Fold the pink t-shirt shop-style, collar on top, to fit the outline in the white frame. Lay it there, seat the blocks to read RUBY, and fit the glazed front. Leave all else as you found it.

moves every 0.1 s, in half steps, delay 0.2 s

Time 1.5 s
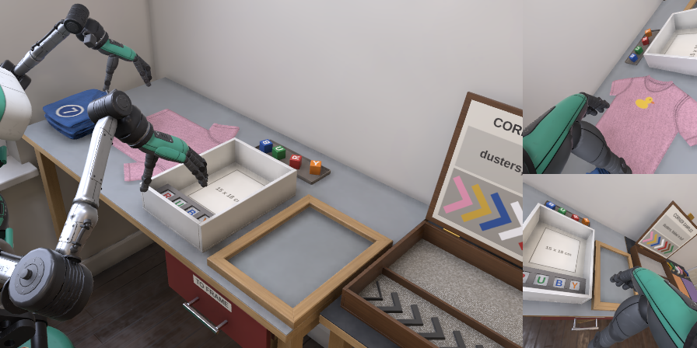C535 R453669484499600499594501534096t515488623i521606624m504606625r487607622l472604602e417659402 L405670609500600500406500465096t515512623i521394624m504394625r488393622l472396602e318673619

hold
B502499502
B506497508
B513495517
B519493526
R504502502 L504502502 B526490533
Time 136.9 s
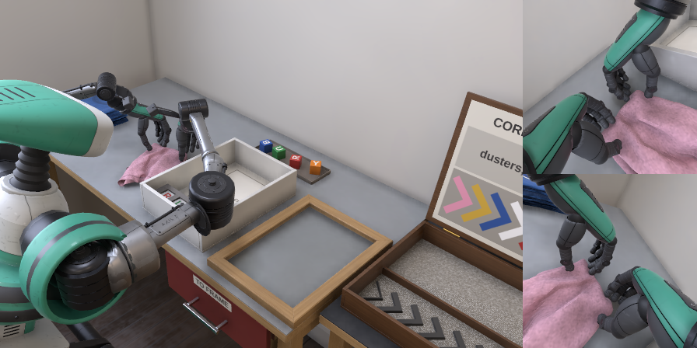C535 R446713582485599499495500600029t515525624i521569625m504569625r488569622l472571609e474675477 L424710593509599487416500446028t515474624i521432626m504432626r488431621l472429609e318681573

hold
R500504500
hold
hold
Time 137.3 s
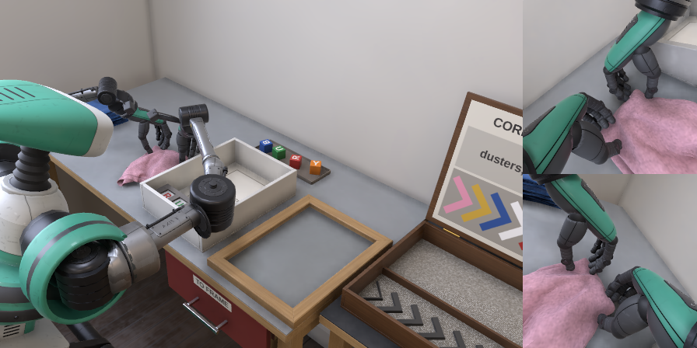C535 R446715582485599499495500600029t515525624i521569625m504569625r488569622l472571609e474676477 L424713593509599487416500446028t515474624i521432626m504432626r488431621l472429609e318682572

Rt499500500
Rt500502500i500498500m500498500r500497500l500497500 Lt500497500i500503500m500504500r500502500l500503500
Rt500504500i500496500m500495500r500495500l500495500 L500500500t500495500i500506500m500506500r500504500l500505500
Rt500504500i500496500r500495500l500495500 Li500506500m500506500r500504500l501505500
Rt500504500i500496500m500495500r500495500l500495500 L502500502t500496500i500506500m500506499r500504500l501505500e498494500
Rt500504500i500495500m500495500r500495500l500495500 L502500502t500496500i500506500m500506499r500504500l500505500
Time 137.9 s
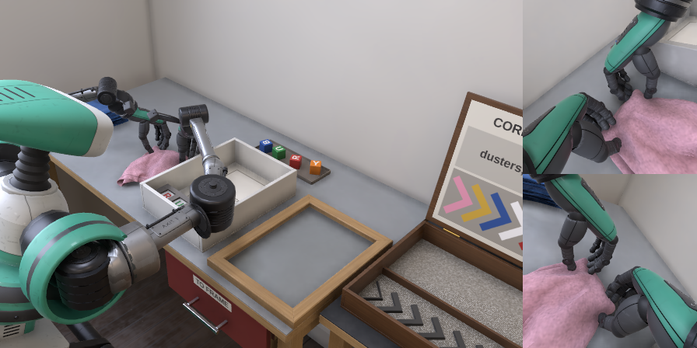C535 R446715582485599499495500600023t515528624i521566625m504565625r488565622l472567609e474676477 L424713593509599487416500445019t515470624i521437626m504437626r488435621l472434609e318682572

Rt500504500i500495500m500495500r500495500l500495500 L502500502t500496500i500506500m500506500r500504500l500505500
Rt500504500i500495500m500495500r500495500l500496500 L502502500t500496500i500507500m500505500r500504500l500505500
Rt500505500i500494500m500495500r500495500l500496500 L504502502t499495500i500507500m500505500r500504500l500505500
R500500500t500506500i500494500m500495500r500495500l500495500 Lt499495500i500507499m500506500r500504500l500505500
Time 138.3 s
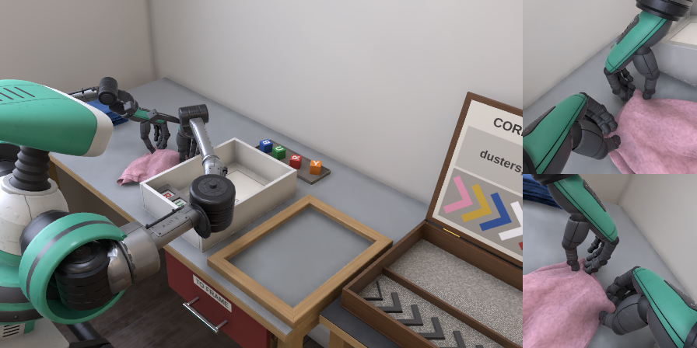C535 R446715582485599499495500600014t515531625i521561626m504559625r488558622l472560609e474676477 L425713594509599487416500446008t516466625i521444626m504444626r488440621l472440609e318681573

R500502500t500506500i500493500m500494500r500495500l500495500 Lt500494500i500508498m500506500r500505500l500505500
Rt500507499i500492499m500494499r500495500l500495500 L502500500t500494499m500506499r500505500l500505500
Rt500508499i500491498m500493499r500494500l500495500 Lt500492500m500505499r500505500l500505500
Rt500504499i500490498m500493499r500495500l500495500 Lt501489497i499506498m500503498r500507500l500505500
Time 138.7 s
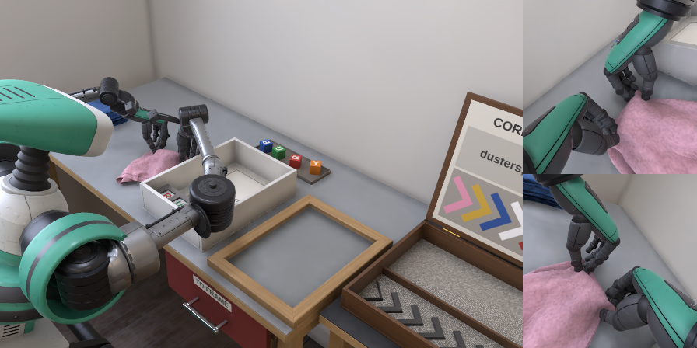C535 R446715582485599499495500600006t515534625i521556627m504554626r488552622l472554609e474676477 L425713594509599487416500446000t515464625i521450626m504450626r488446622l472447609e319681573

Rt501512496i499492497m501496498 Lt503474489i498514494m501507496
Rt502528490i498484494m501492496 Lt505461479i497521489m501511494
Rt504541481i497478490m502489494 Lt506457476i497523488m501512494
Rt505544477i497475488m501487493
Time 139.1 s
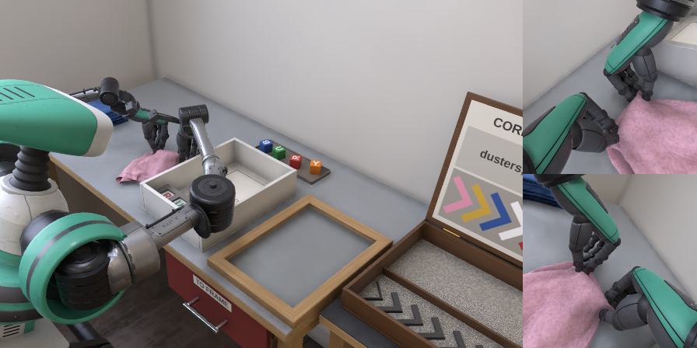C535 R446715582485599499495500600004t515534625i522554626m504552626r488547622l472549609e474676477 L426713594509599487416500446000t514462625i521451625m505454624r488452622l472451609e319681573

Lm499508495
hold
Ri497474488 Lt507463478
Lt506469481
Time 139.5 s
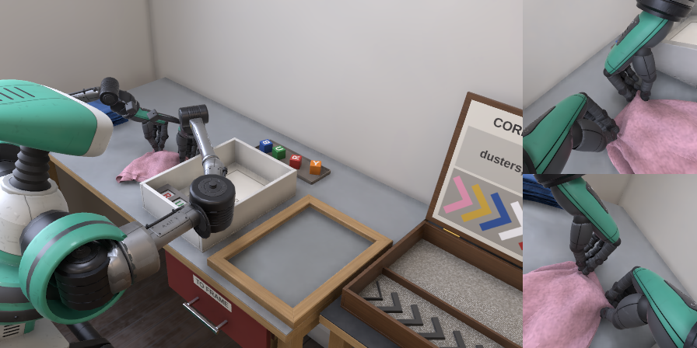C535 R446715582485599499495500600002t515536625i521554627m501552626r488547622l472549609e474676477 L426713594509599487416500446000t514452622i521454624m504453625r488453622l472452609e319681573

Lm501511494
Rt506543477m504486493
Rt506544477i496473487
R498494498m503485492 L498494500
R498488496 L498488498
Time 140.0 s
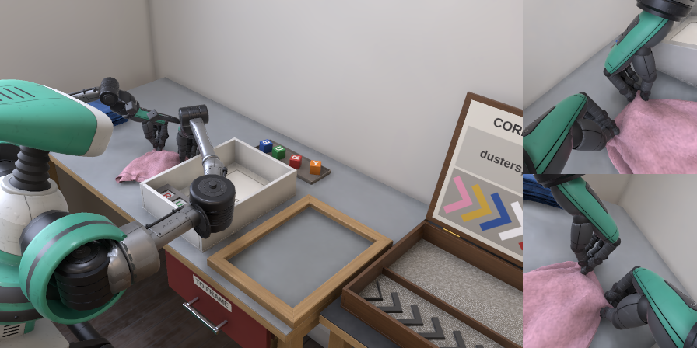C535 R446715582485599499495500600003t515536625i522554627m503553627r488547622l472549609e474676477 L426713594509599487416500446000t513452622i521454624m503452625r488453622l472452609e319681573

R498480494 L496480496
R500474494 L496476494
R498470492 L496472494498502500500
R498468492 L496472494
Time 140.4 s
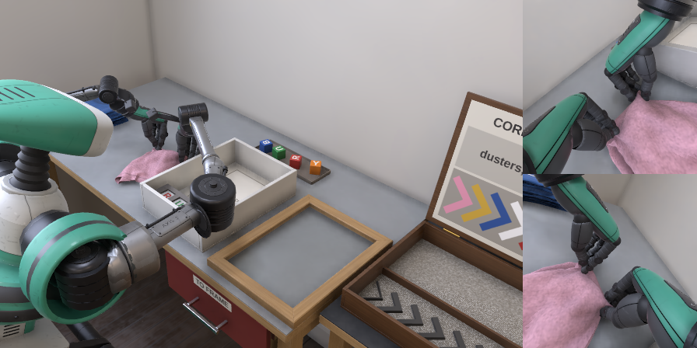C535 R446714582485599499495500600002t516536625i522554627m503553627r488547622l472549609e474675476 L425711594509599487416500445000t513452622i521454624m503452625r488453622l472452609e319681573

R498468492 L496470496
R500468492 L496470494
R498470492 L496472494
R498472494 L496474494
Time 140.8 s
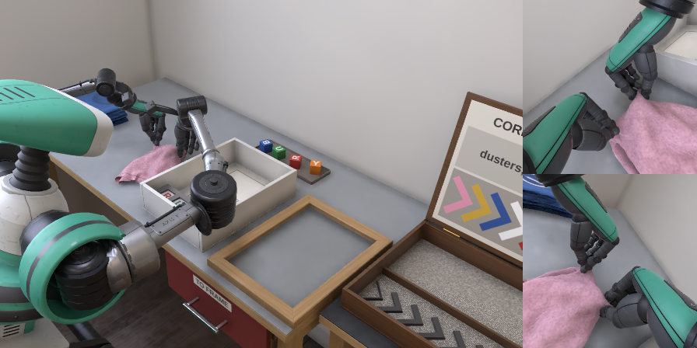C535 R446707580485599499495500600002t516536625i522554627m503553627r488547622l472549609e475671475 L424705592509599486416500446000t513452622i521454624m503452625r488453622l472452609e319679573

R498476494 L496476496t502503501i500499500m501499500r500498500l500499500
R498480494 L496480496i500497501m501498500r500496500l500496500
R498486496 L498488498t503496499i499502499m501500499r500497500
Lt505482492i498511495m501505497
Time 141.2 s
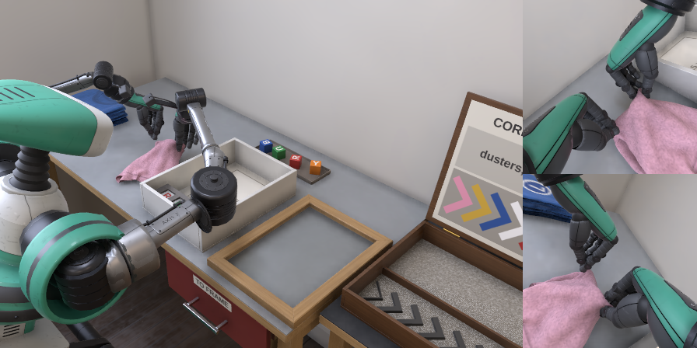C535 R446702579485599499495500600002t516536625i522554627m503553627r488547622l472549609e475669475 L423700592509599486416500446000t513453623i522452625m503451625r488452621l472451609e319679573

L500498500t504485493i499509496m500504498
Lt502494497i499505498m500502499
Lt501501499i499500500m500501500
R500500498500498500500 Lt501505500i500498501m500499500
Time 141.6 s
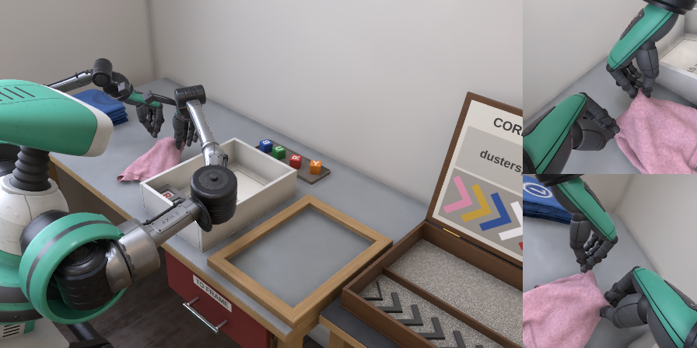C535 R445700579485599499495500600002t516536625i522554627m503553627r488547622l472549609e475669475 L423699591508599486416500446000t513451622i523452625m503450625r488449621l472448609e319679573

Lt501503500i501499500m499499500
R500502502 L494498494502502500500t500505501i502497501m499496501r500497500l500497500
R502504504 L485496487504502502500t500513502i501488502m499489502r500491500l500491500
R502508506 L479492481504502502500t500521501i501483502m499484501r500484501l500488500
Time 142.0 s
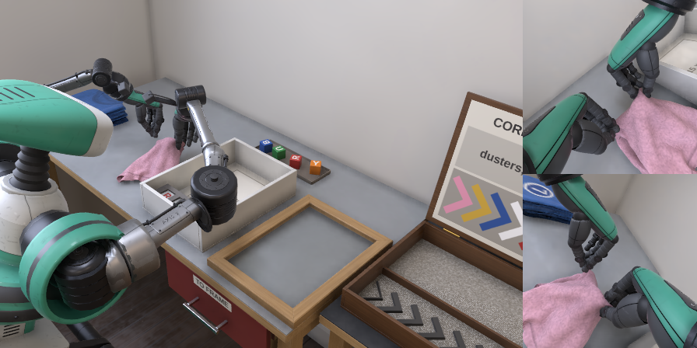C535 R445701579485599499495500600002t516536625i522554627m503553627r488547622l472549609e475669475 L423699591508599487415500447000t513454621i523450625m503449625r488449621l472447609e319678573

R502510506 L475492475504504502500t500518501i500486500m500486500r500488500l500487500
R502512508500500502500 L474494471506506504500t501510500i499491499m501492499r500491500
R502512508 L472496469506506506500t501503501i498496499l501494500
R502514508 L474498465506504504500r500498500
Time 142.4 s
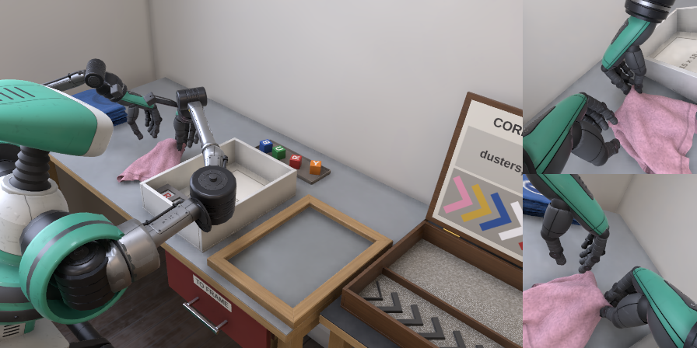C535 R446702580485599499494500600002t516536625i522554627m503553627r488547622l472549609e475670475 L419698587507599489414501448026t513474623i524434627m502433626r488434622l472433609e315678572

R502516508 L474500463504502504500m501500500l500499500
R502516508 L478504461t501499500
R502514508 L480508461502500502500
R504516508 L482512461504500502500i499501500m500501500
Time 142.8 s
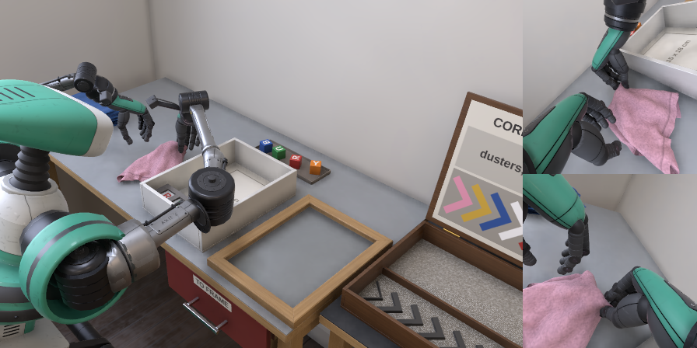C535 R446706582484599499494500600002t516536625i522554627m503553627r488547622l472549609e473672477 L413698580504600494413500450030t514475624i522431626m504431626r488431622l472430609e309676568

R502516508 L482514461
R502514506 L486516463502500502500t501499501
R502514506 L488518465502500502500
R504512504 L492518466i500500499
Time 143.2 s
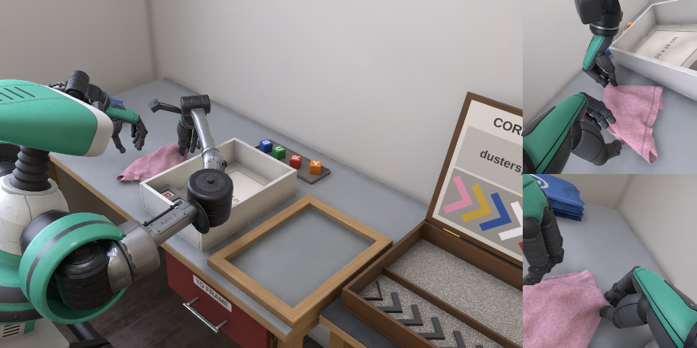C535 R447709583484599499494500600002t516536625i522554627m503553627r488547622l472549609e472673478 L410701572503600496413501450028t515475624i521432626m504432626r488431622l472430609e305675566

R502510504 L494518470
R500506502 L497512482
hold
R500500500 L500500498
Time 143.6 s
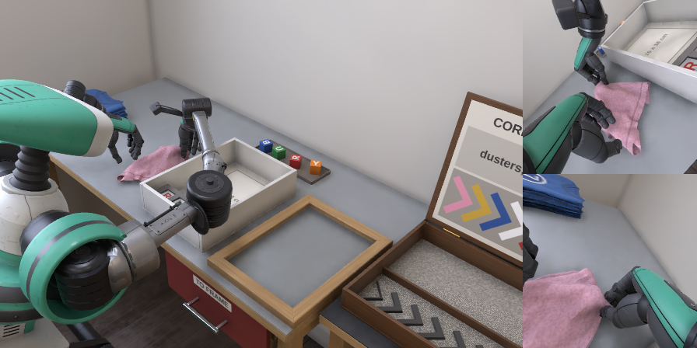C535 R448711584484599499494500600002t516536625i522554627m503553627r488547622l472549609e472674478 L409704566502600497413501450027t515474625i521432625m504432626r488431622l472430609e303674565

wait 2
L498506494502502502500
L497514490504504504500
L497522488506506504500
L497526488506506504500
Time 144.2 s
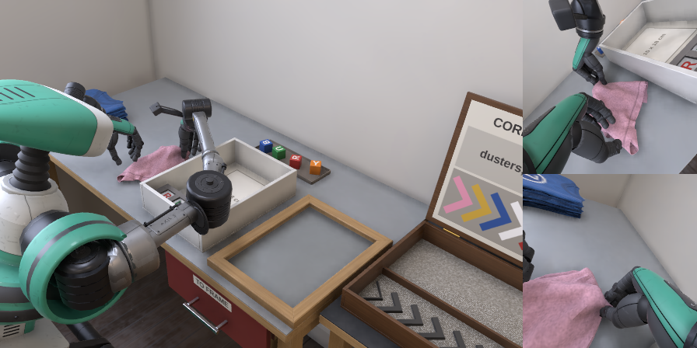C535 R448711584484599499495500600002t516536625i522554627m503553627r488547622l472549609e472674478 L409705566502600497413500451027t515474625i521432625m504432626r488431622l472430609e304674565

L497528490
L500528494
L500526500
L500522500
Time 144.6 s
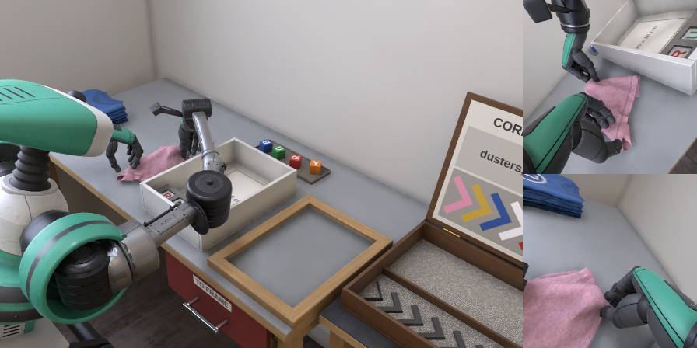C535 R448711584484599499495500600002t516536625i522554627m503553627r488547622l472549609e472674478 L408711564499600501411500454027t515474625i521432625m504432626r488431622l472430609e303675564

L500514500
hold
hold
hold
